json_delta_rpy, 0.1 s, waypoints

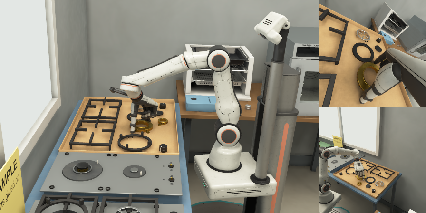R 440 -226 822, 0 0 -100, -64 -77 0, 93, tips 22 -11 177, 21 143 178, 9 62 105, -14 57 94, -30 55 84. Base. Camera 693 1607 1676, -17 -91 -38, -98 17 3

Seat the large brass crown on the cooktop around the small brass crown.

{"arm": {"position": {"x": -0.2, "y": -0.3, "z": -2.1}, "rotation": {"roll": 0.3, "pitch": -0.1, "yaw": 0.5}, "grip": 0.64, "thumb": {"thumb_x": 0.0, "thumb_y": 5.0, "thumb_z": 0.0}, "index": {"index_x": 0.0, "index_y": -4.0, "index_z": 0.0}, "middle": {"middle_x": 0.0, "middle_y": 0.0, "middle_z": 0.1}, "ring": {"ring_x": -0.1, "ring_y": 0.3, "ring_z": 0.1}, "little": {"little_x": 0.3, "little_y": 0.0, "little_z": 0.1}}, "base": {"forward": 0.3, "left": 0.7, "turn_left": 0.0}}
